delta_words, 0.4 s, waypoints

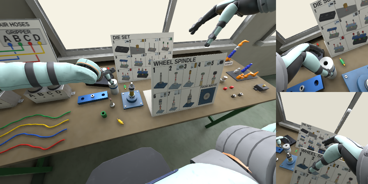R 195 107 311, -47 88 -3, -7 0 100, 81, tips 13 -10 103, 18 89 104, 3 90 105. L -132 376 380, 38 91 16, 38 1 -92, 65, tips 13 0 104, 20 -78 105, 5 -78 105. Base. Head -19 44. Camera 492, 4 79 62, 100 -5 0

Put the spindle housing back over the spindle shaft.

R right 0 tipaway 0t500500500i500500500 L left 1 down 22 ccw 1t500499500i500501500m500501500 B500500500
